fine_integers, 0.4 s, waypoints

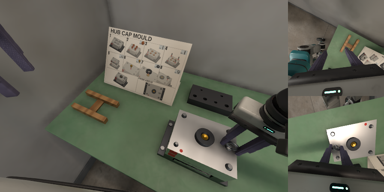R 299 -241 144, 0 0 -100, 61 80 0, 33. L 331 330 329, 0 0 -100, 96 28 0, 77. Base. Head 7 50. Camera 146 9 528, 63 7 -77, 12 -99 0
29948,-24109,14363,10032,29753,-55,3341,33052,32992,32892,18847,25090,12,7659,0,0,0,1158,8805

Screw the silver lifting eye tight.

29894,-24305,14360,21360,22965,-144,2393,33040,32951,32926,18848,25090,18,7659,10,0,-2,1129,8806
